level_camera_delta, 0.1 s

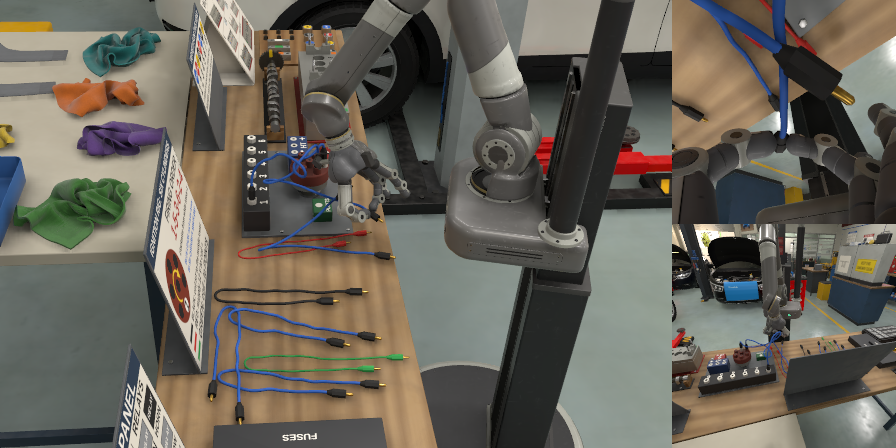R 114 1066 1482, 41 90 -17, 59 -11 80, 9, tips 0 -20 158, 30 95 176, 0 12 160, -30 94 176. Base. Camera 1171, 2 60 80, 100 -3 0

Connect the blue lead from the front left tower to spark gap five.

R480459521508490512491t500516490i500501500m500476484r500500500 B500500500
